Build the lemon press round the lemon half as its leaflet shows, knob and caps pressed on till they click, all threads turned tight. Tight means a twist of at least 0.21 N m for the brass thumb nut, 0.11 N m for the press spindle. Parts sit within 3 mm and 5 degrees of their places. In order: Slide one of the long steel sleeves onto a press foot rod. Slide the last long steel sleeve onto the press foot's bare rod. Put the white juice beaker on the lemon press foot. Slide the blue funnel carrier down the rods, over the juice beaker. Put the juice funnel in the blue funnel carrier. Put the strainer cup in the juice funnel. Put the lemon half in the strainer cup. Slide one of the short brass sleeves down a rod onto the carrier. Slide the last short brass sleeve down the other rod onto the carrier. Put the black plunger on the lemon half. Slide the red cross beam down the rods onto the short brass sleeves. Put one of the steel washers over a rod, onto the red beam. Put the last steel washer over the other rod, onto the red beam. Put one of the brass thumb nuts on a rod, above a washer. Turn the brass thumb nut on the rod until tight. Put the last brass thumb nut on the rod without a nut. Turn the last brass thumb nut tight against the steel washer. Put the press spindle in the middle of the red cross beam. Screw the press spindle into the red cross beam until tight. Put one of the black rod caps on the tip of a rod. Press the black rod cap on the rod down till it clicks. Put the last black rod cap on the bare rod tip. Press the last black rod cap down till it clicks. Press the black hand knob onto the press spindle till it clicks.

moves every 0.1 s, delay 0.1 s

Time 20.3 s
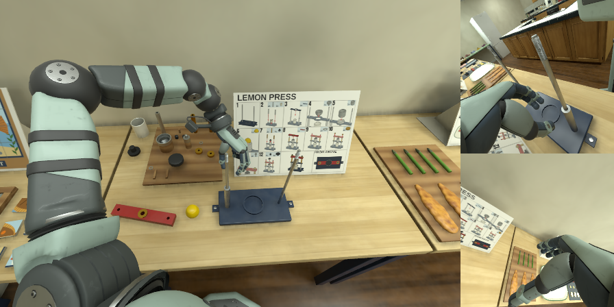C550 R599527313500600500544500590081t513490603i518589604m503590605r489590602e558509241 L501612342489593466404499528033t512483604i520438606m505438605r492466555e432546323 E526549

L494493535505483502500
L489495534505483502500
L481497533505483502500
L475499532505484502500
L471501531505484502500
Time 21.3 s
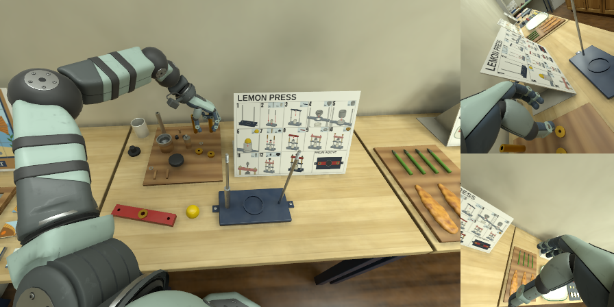C550 R599527313500600500544500590081t513490603i518589604m503590605r489590602e558509241 L477612378501598479406493466033t513484604i520438606m505438605r492466555e423549320 E526549

L468501530505484503500
L467501529505483503500
L465500528505483502500
L463499527505483502500
L461497525505483502500
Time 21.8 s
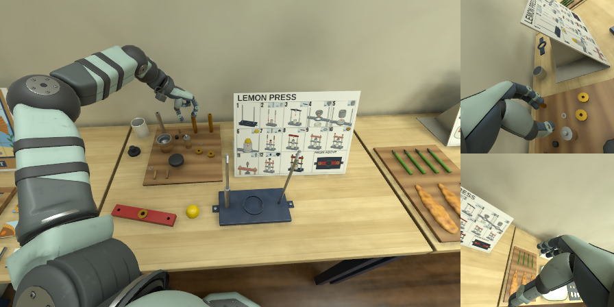C550 R599528313500600500544500590081t513490603i518589604m503590605r489590602e558509241 L458613396503599487423494437033t513484604i520438606m505438605r492466555e422552321 E526549

L460497523505483502500
L458496522505484503500
L457496521505484503500
L460498519505484502500
L465502516505486502500
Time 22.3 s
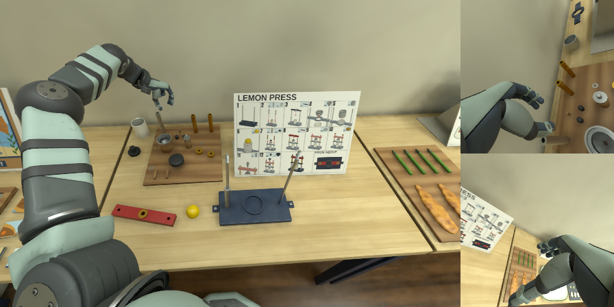C550 R599527313500600500544500590081t513490603i518589604m503590605r489590602e558509241 L435612410501600497447498415033t513484604i520438606m505438605r492466555e422556322 E526549

L479508509503492502500
L493511502
L500507499
hold
hold
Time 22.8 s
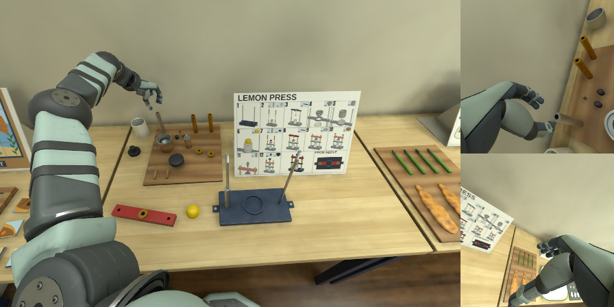C550 R599527312500600500544500590081t513490603i518589604m503590605r489590602e558509241 L427616414500600500456500410033t513484604i520438606m505438605r492466555e422559323 E526549

hold
hold
L500499498
L500503498
L501509498
L501516497t500496500i500505500m500504500
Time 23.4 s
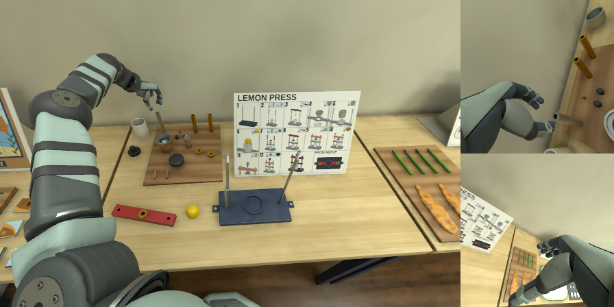C550 R599527313500600500544500590081t513490603i518589604m503590605r489590602e558509241 L427619414500600500455500410033t513484604i520438606m505438605r492466555e422560323 E526549

L501522497t500497500i500503500m500502500
L501522498t500493499i500504499m500504499r500500499
L500518498t500498500i500502500m500502500r500501500
L500511498t500498500i500503500m500502500
Lt500495499i500504499m500503499r500500499
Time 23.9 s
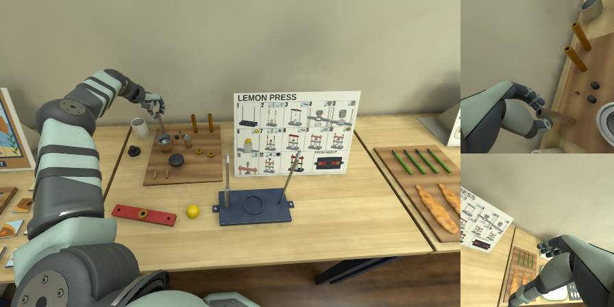C550 R599527313500600500544500590081t513490603i518589604m503590605r489590602e558509241 L427629414500600500456500410024t513479604i520443606m505442605r492467555e421565323 E526549

Lt500500501i500501500m500501500r500499500
Li500502500m500501500
Lt500498501i500503501m500504501r500500501
Lt500495500i500505500
Lt500493499i500505500m500505500
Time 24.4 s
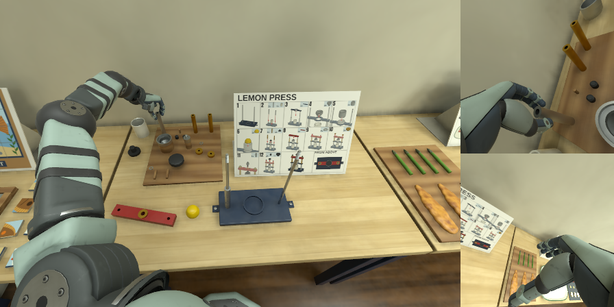C550 R599527313500600500544500590081t513490603i518589604m503590605r489590602e558509241 L427629414500600500456500410015t513475605i520448606m505446606r492466555e421565324 E526549

Lt500493500i500506500m500506500
Lt500499500i500501500m500506500
Lt500498499i500502499m500501499
Lt501493497i499503498m500501498r500500499
Lt501489497i499504499m500501498r500500497
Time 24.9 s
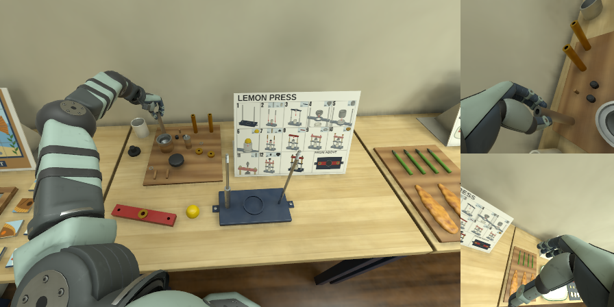C550 R599527313500600500544500590081t513490603i518589604m503590605r489590602e558509241 L427629414500600500456500410012t513474605i520450605m505449605r492466555e421565324 E526549

Lt501492498
Lm500503499
Lt500494498r500500498
Lr500500498
Lr500500498
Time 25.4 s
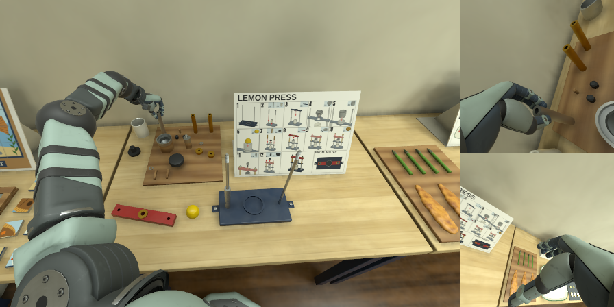C550 R599527313500600500544500590081t513490603i518589604m503590605r489590602e558509241 L427629414500600500455500410011t512473604i520450606m505449605r492466551e421565324 E526549

Lt501493498r500500498
Lr500499498
Lt501492498
hold
L501498498i499505498r500499499
Lm500504499
Lr500499499
hold
Lt501491498
L501494497r500500499
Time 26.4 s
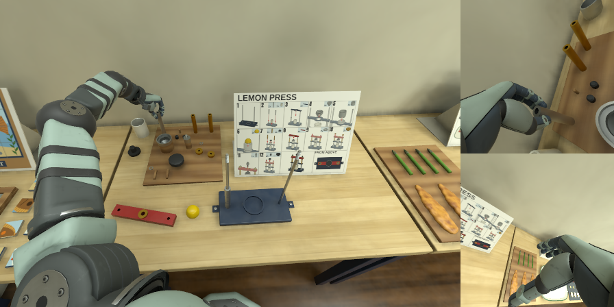C550 R599527312500600500544500590081t513490603i518589604m503590605r489590602e558509241 L427629414500600500456500410011t512473604i520450605m505449605r492464548e421565323 E526549

L501486497
L503478496e502494500
L507470494500501499500
L515468487500503499500
L527468479500506500500
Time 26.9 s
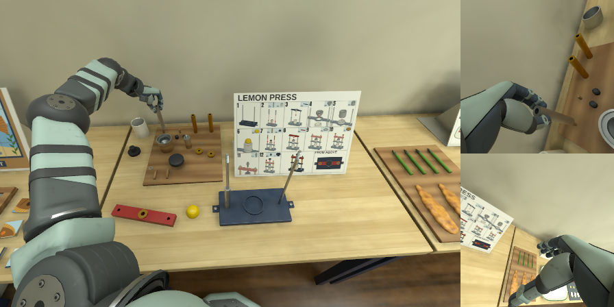C550 R599527312500600500544500590081t513490603i518589604m503590605r489590602e559509241 L430617411501600500454501411011t512473605i520450605m505449605r492464547e419559321 E526549

L535468473500507500500
L538468471500508500500
L538470471500509500500
L538470471499509500500
L538470471499509500500
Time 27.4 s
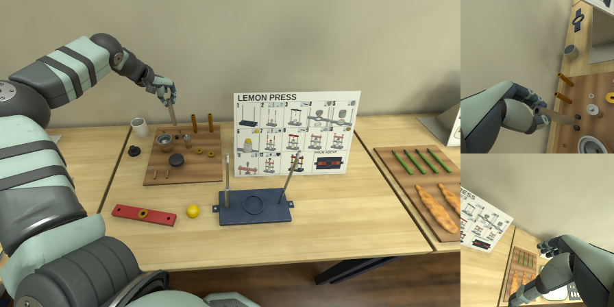C550 R599527313500600500544500590081t513490603i518589604m503590605r489590602e559509241 L452599395500600500439500421011t512473605i520450605m505449605r492464547e413548313 E526549

L539471470500510500500
L539472469500511499500
L538472468499511499500
L538473468499511500500
L538474468500512500500
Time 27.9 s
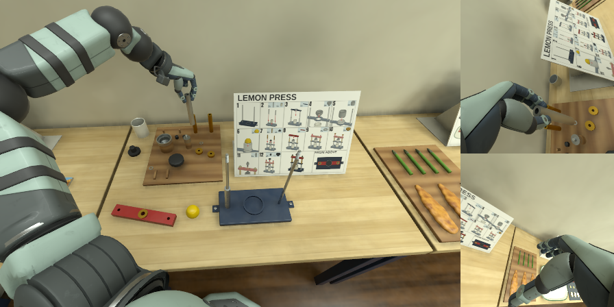C550 R599527313500600500544500590081t513490603i518589604m503590605r489590602e558509241 L471586380500600500425500434011t512473605i520450605m505449605r492464547e414540309 E526549

L538474467500513499500e509489499
L538475467500513500500e511489500
L538476467500513500500
L538476466500513500500
L538476466499513500500
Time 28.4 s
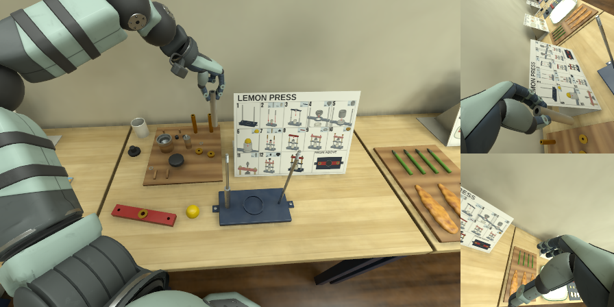C550 R599528313500600500544500590081t513490603i518589604m503590605r489590602e558509241 L492573362500600501411500454011t512473605i520450605m505449605r492464547e419533308 E526549

L538475467499513499500
L538476467500513499500t502491497m500504498
L538476466500513500500
L538476467500513500500
L537476467500513499500
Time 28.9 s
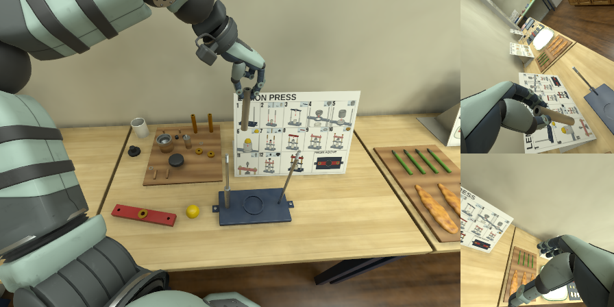C550 R599528313500600500544500590081t513490603i518589604m503590605r489590602e558509241 L513560344500600500402500478011t513473604i520450605m505449605r492464547e431524306 E526549

L539479468500512499500
L542485469500510500500e533492501
L543493472500506500500
L542502477
L532508484500501499500
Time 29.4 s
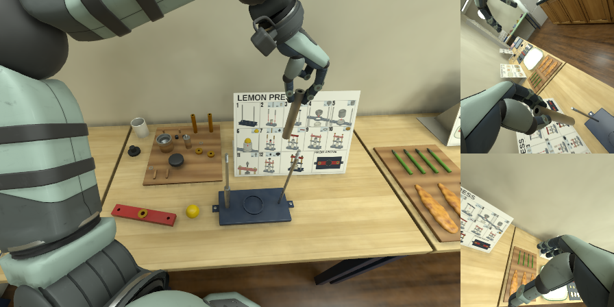C550 R599527313500600500544500590081t513490603i518589604m503590605r489590602e558509242 L538555328500600500400500493011t513473604i520450605m505449605r492464547e447519305 E526549

L516512492
L503509497
L498504499
hold
hold
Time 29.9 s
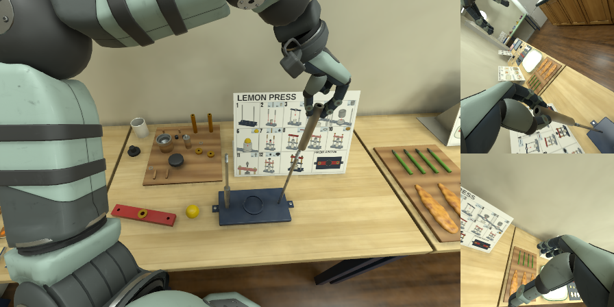C550 R599527313500600500544500590081t513490603i518589604m503590605r489590602e558509241 L540559327501600500400501493011t513473604i520450605m505449605r492464547e450520307 E526549

hold
hold
hold
L498500500
hold
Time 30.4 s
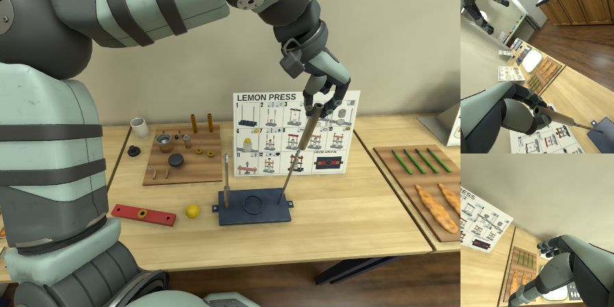C550 R599527313500600500544500590081t513490603i518589604m503590605r489590602e558509241 L540559327501600500400501493011t513473604i520450605m505449605r492464547e449520307 E526549

hold
hold
L498501498
L497503498501500500500
L497504499
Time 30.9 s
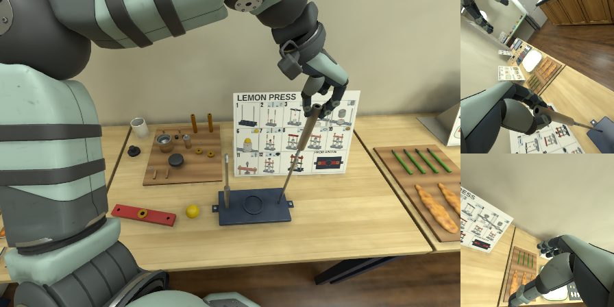C550 R599527313500600500544500590081t513490603i518589604m503590605r489590602e558509241 L539560327500600501400501493011t513473604i520450605m505449605r492464547e448520307 E526549

L498504499
L499506499
L500507498
L500505498
hold
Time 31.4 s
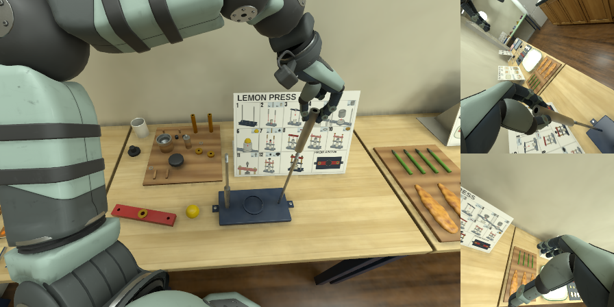C550 R599527313500600500544500590081t513490603i518589604m503590605r489590602e558509242 L539562327501600501400501493010t513473604i520450605m505450605r492464547e448521309 E526549

hold
hold
L499499500
L499495499
L500492499
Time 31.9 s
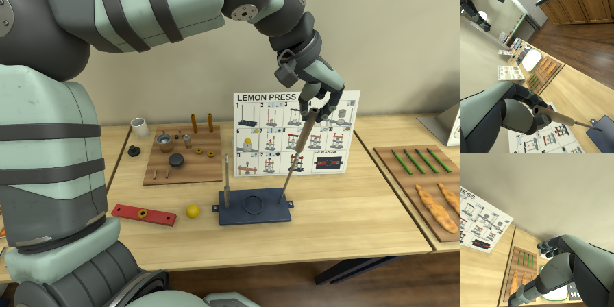C550 R599528313500600500544500590081t513490603i518589604m503590605r489590602e558509242 L539562328500600501400501493010t513473604i520450605m505449605r492464547e448521308 E526549

L500489498
L499494498
L499500498
hold
hold
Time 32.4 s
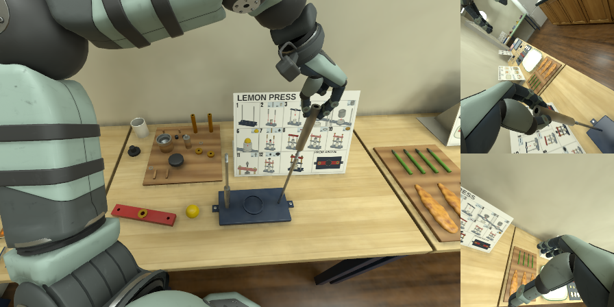C550 R599527313500600500544500590081t513490603i518589604m503590605r489590602e558509241 L539560327500600501400501493010t513473604i520450605m505449605r492464547e448520307 E526549

hold
hold
hold
Lt500491498i500504499
hold
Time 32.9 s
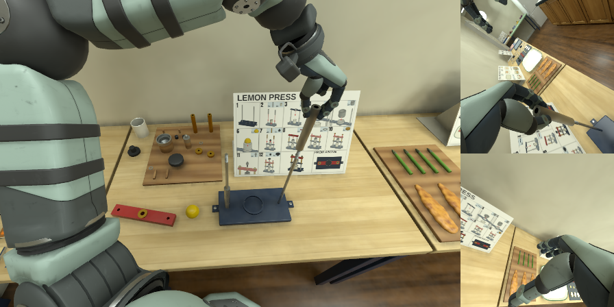C550 R599527313500600500544500590081t513490603i518589604m503590605r489590602e558509241 L539560327501600501400501493010t513473604i520450605m505449605r492464547e448520307 E526549

L499499498
hold
hold
L500499499499500499500
L500500499498500499500
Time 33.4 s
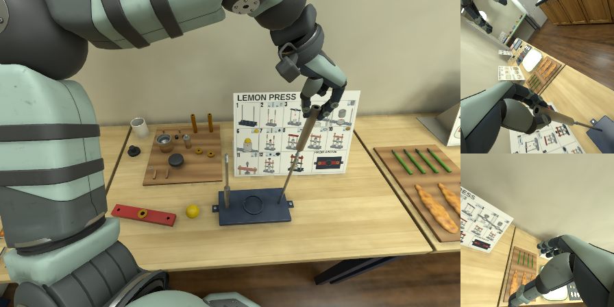C550 R599527313500600500544500590081t513490603i518589604m503590605r489590602e558509241 L539560327501600500400501493010t512472605i521450606m505449605r492464547e448520307 E526549

L499502499
L499504499
L499506499
L500507499
L500505499
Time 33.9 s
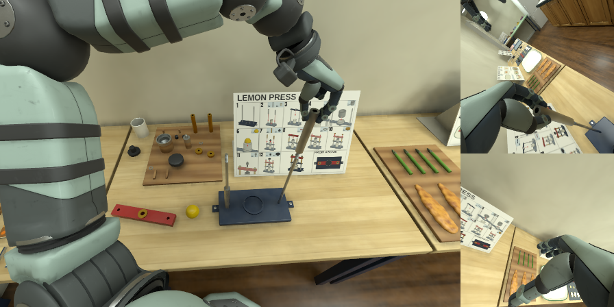C550 R599527313500600500544500590081t513490603i518589604m503590605r489590602e558509241 L539563327501600499400501493010t512472605i521450606m505449605r492464547e447522309 E526549

hold
L499499498
hold
L499501498
L500517499499500499500
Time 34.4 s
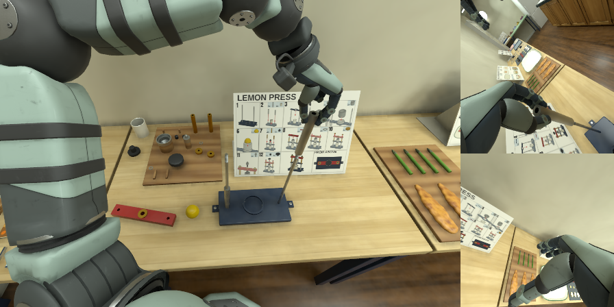C550 R599527313500600500544500590081t513490603i518589604m503590605r489590602e558509242 L539565327502600499400502493010t512472605i521450606m505449605r492464547e447522309 E526549

L500534500496500499500
L499539501490500499500e498525522
L499538502485500499500e499529524
L499538502483500499500t502491497i499505498e500530522
L499537502483500499500e501531520
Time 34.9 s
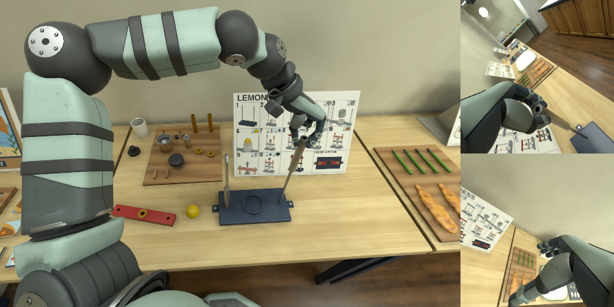C550 R599528313500600500544500590081t513490603i518589604m503590605r489590602e558509241 L539584328503598478400502493010t512472605i521450606m505449605r492464547e445535320 E526549

L499539501486500499500
L499540500489500499500
L500542499493500499500
L500543499
L500543499
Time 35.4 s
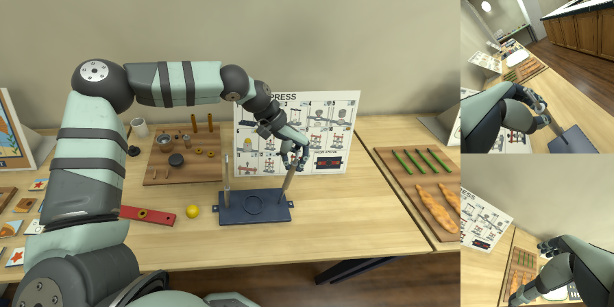C550 R599527313500600500544500590081t513490603i518589604m503590605r489590602e558509241 L540610328504592461400502493010t513472604i521450605m505449605r492464547e446550327 E526549

L500541498
L500536498
L500530499
L500520499
L499512499t501493498i499503499m500502499e502511503
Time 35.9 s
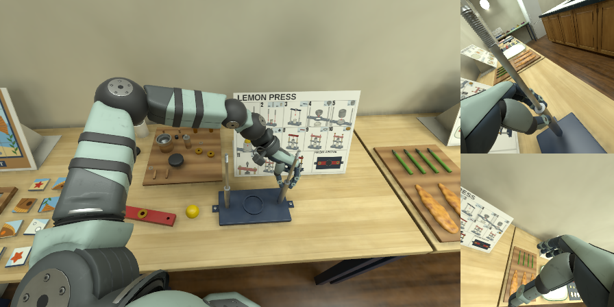C550 R599527312500600500544500590081t513490603i518589604m503590605r489590602e558509241 L540626328505592461400502493010t513473604i521450605m505449605r492464547e449558330 E526549

L499505499t500498500i500501500m500501500
L500502499t500501500i500499500m500499500
hold
Lt500501500i500499500m500499500
Li500499500m500498500
Lt500503500i500497500m500496500
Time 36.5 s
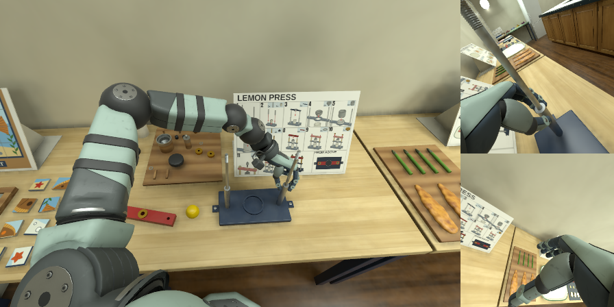C550 R599528313500600500544500590081t513490603i518589604m503590605r489590602e558509241 L540628329505592462400502493014t513475605i521448606m505447605r492464547e449560331 E526549

Lt500507499i500493499m500493500r500501502
L499499498t500508500i499491500m500492501r500501504
Lt500506500i499493500m500494500r500501504
Lm500497500r500501505
Lr500501504
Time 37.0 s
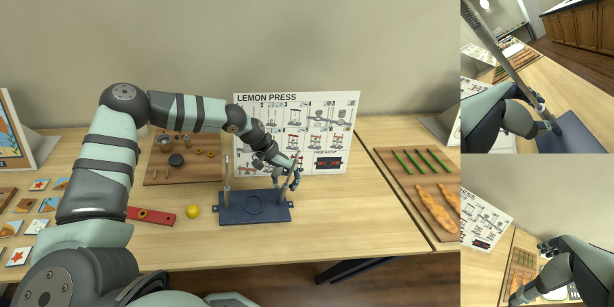C550 R599528313500600500544500590081t513490603i518589604m503590605r489590602e558509241 L540628328505592462400502493031t513482605i520439605m505439605r492466552e448560331 E526549

L500497500r500501504
L500491503
L499482506
L497472511
L489470516501497501500t500502500i500498500m500497500
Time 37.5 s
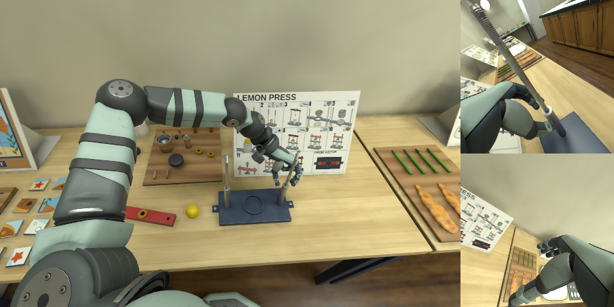C550 R599528313500600500544500590081t513490603i518589604m503590605r489590602e558509241 L539620332505592462400502493031t513483605i520439605m505439605r492466555e448556329 E526549

L474478521502491503500t500506500i500494500m500494500
L461489524502486504500t500509500i500491500m500491500
L455494525502484503500t500511500i500489500m500489500
L453497525502483503500t500512500i500489500m500488500e464502490
L454498525502483504500t500512500i500488500m500488500e467503489
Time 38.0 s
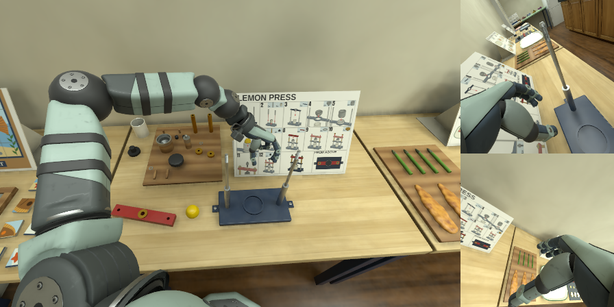C550 R599527313500600500544500590081t513490603i518589604m503590605r489590602e558509241 L519614345509594467405498468054t512494605i520427605m505427605r492466555e430552324 E526549

L455498525502483504500t500510500i500490500m500490500e471502488
L456498525502483504500m500494500e474502488
L455498525502483505500e477503489
L455499525503484505500
L456500525503484504500
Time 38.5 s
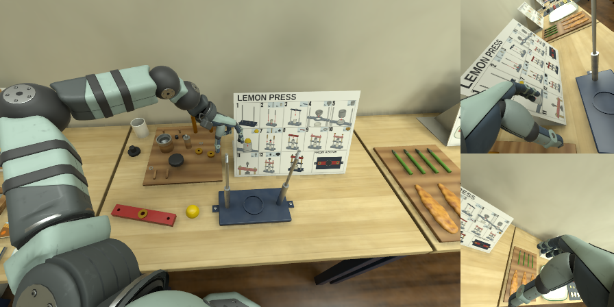C550 R599527313500600500544500590081t513490603i518589604m503590605r489590602e558509241 L492613362512596475423493436074t512504605i520417605m506417605r492466555e415554317 E526549

L456500525502483504500
L455500524502483504500
L456500524503483504500
L456500525503483505500
L456500525502483505500
